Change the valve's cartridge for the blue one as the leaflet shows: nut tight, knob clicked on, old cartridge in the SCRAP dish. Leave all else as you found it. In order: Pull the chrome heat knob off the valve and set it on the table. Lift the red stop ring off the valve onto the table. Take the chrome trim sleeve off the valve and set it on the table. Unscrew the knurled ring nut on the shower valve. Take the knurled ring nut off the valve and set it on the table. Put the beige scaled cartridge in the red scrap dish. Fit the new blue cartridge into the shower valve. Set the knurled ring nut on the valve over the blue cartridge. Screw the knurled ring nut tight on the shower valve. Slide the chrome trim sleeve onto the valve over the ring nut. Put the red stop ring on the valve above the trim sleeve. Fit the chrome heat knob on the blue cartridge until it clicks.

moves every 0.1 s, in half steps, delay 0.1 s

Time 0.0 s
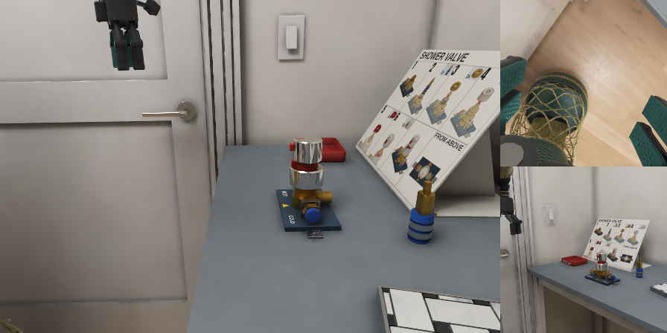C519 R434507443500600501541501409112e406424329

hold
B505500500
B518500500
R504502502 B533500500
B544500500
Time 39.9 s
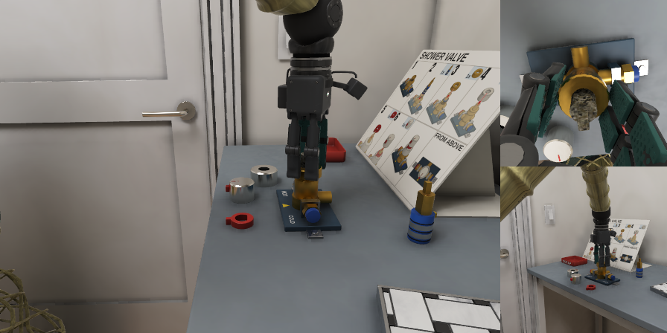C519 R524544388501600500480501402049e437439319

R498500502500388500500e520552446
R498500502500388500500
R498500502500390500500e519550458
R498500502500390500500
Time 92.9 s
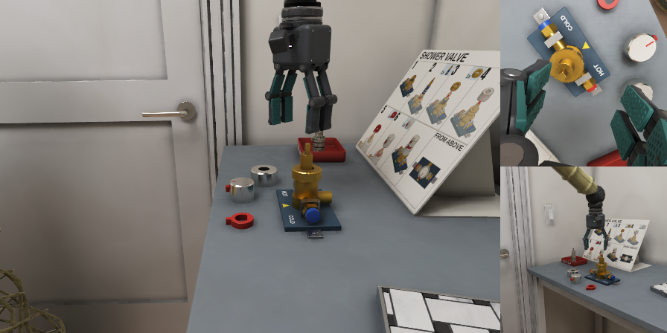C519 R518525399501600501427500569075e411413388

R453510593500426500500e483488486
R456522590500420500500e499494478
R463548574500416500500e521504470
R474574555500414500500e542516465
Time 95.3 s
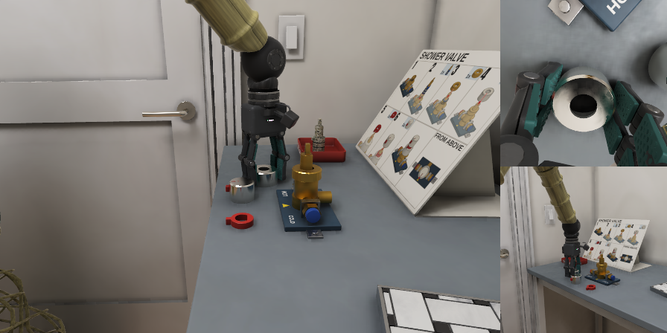C519 R507560423501600501410501457055e429423378

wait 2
R500480500
R500454500500496500500
R498422500500480500500
R498402500500462500500
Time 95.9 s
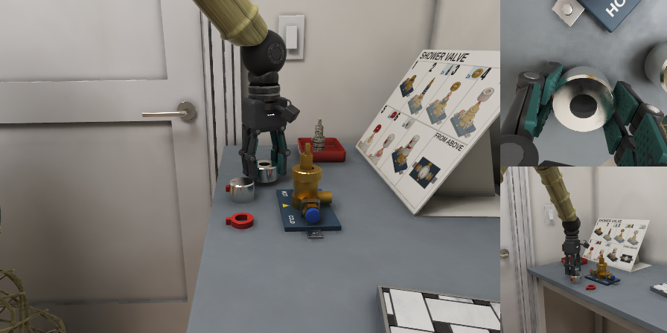C519 R507554422501600501411501454055e425419375

R505392493500448502500e476478427
R510396481500442502500e488488414
R523414454500438500500e499500403
R534436431500436500500e510514396
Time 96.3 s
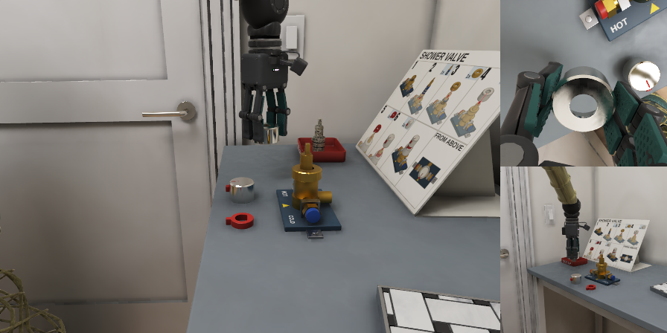C519 R508531419501600501436501423055e421416357

R544464414500440500500e520526398
R547488405498446502500e525534404
R547498405498450500500e526540410
R544504410498452500500
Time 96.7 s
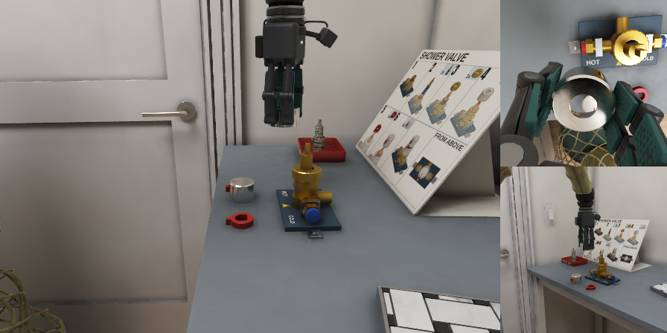C519 R518525400500600501474501403055e426423335

R532514435500460500500
R518526466500470500500
R505520489498484498500
R500506500
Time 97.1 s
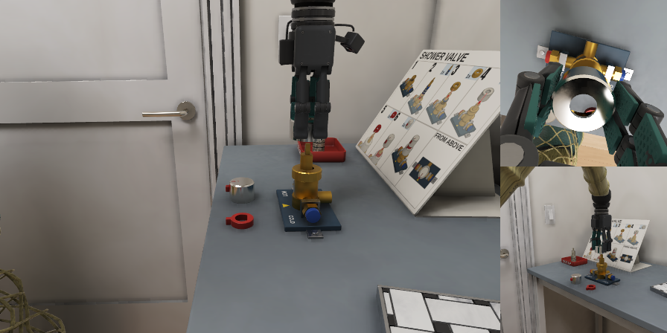C519 R524529388500600501501501400055e429429326

hold
R500498502500500500500
R500504500
R498520500
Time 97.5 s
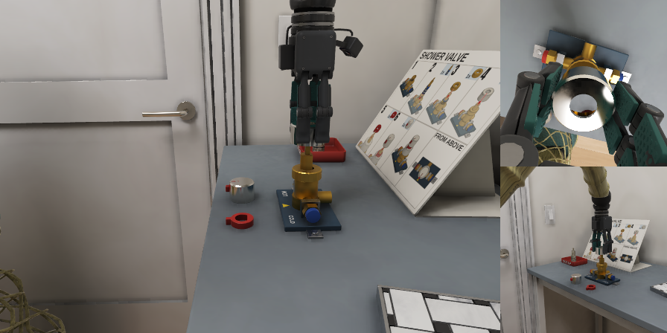C519 R524529388501600501502501400055e429429327

R498536502
R498548502e518514500
R500550502e520516498
R500538500
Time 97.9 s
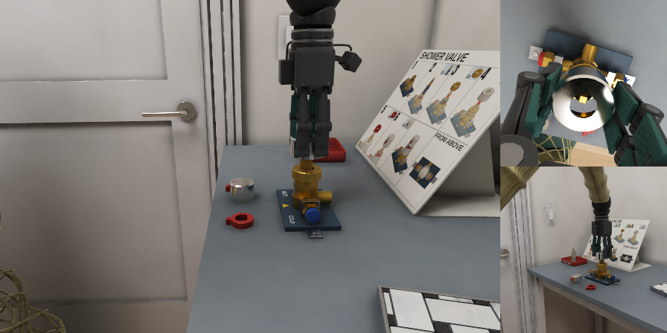C519 R524537388501600501502501400055e433431327

R498522500
R496510502
hold
R500500500
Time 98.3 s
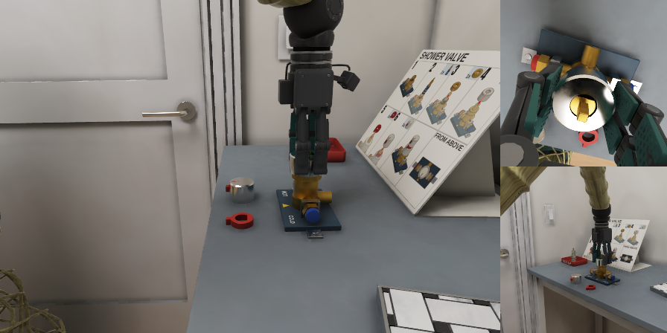C519 R524542388501600501502501400055e434432327

hold
R500500500
R498514502
R498526502
